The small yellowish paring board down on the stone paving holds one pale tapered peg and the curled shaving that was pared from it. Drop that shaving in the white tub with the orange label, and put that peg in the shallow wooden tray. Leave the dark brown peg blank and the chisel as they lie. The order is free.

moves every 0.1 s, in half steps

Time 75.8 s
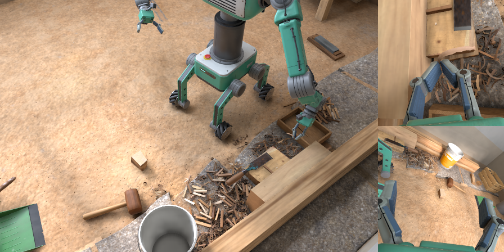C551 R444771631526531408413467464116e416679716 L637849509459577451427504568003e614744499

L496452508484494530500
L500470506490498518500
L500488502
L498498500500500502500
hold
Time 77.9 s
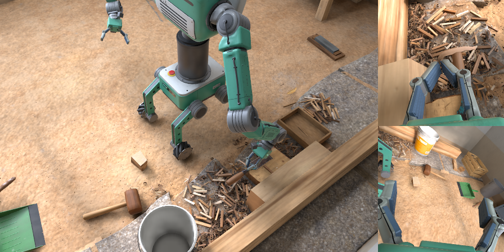C551 R397771610510531405408467479116e384679699 L566844459444570455438500578003e547745453

hold
hold
hold
hold
L496496498
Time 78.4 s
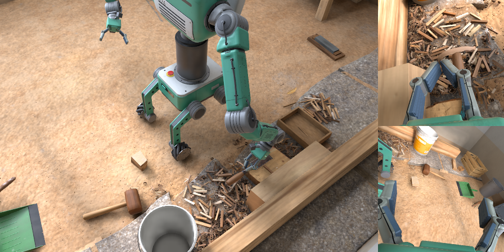C551 R396771610510531405408467480116e384679699 L565844458444570455438500578003e546745452

L476488488500498500500
L454476474
L434464461500496500500
L422458453498494502500e452438460
L414456451498492502500e448434464
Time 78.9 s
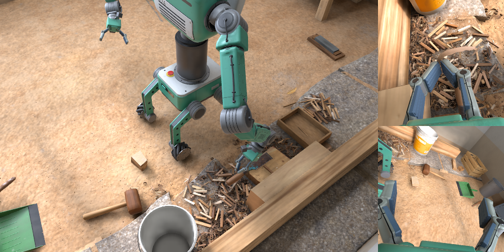C551 R396771610510531405408467480116e384679699 L552837450445569453435500576003e538734445

L412454451498492502500e452430466
L414454451500492502500e456426470
L414456451500492502500e456430476
L414454451498492502500
L414454449498490500500
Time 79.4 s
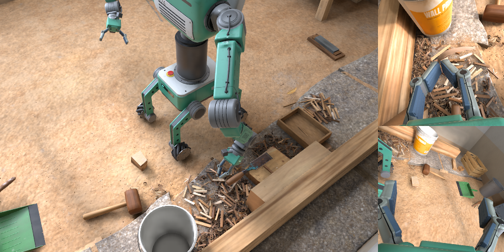C551 R396771610510531405408467480116e384679699 L529826437448568449430500571003e526715437

L414456449498490500500
L414456447498492502500e458434494
L419460443498492502500e458438498
L421464437498492502500e460446502
L423470431498492502500e468450502
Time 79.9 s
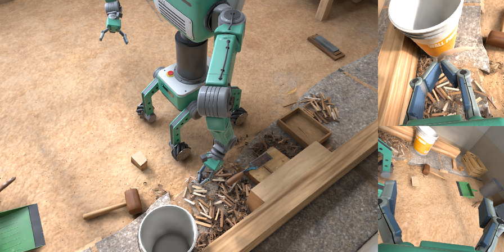C551 R396771610510531405408467480116e384679699 L506815423452567444424500565003e516698435

L427474425500492500500e474458504
L435482417500492500500e474468506
L441490411
L449498408500496500500
L457506406500498500500
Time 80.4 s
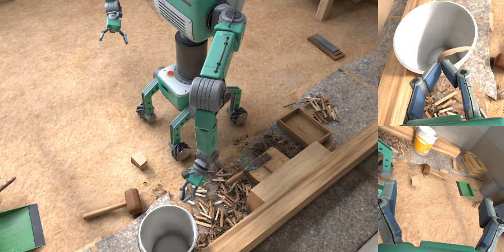C551 R396771610510531405408467480116e384679699 L489812400455567441421500561003e511691437

L461518408
L465530414
L473540430
L478546448
L486544466
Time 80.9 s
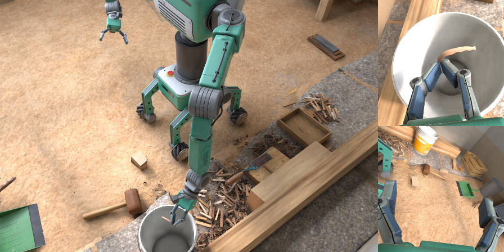C551 R396771610510531405408467480116e384679699 L480821379455567441421500561003e510704438

L492536478
L496520490
hold
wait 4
L502496500
hold
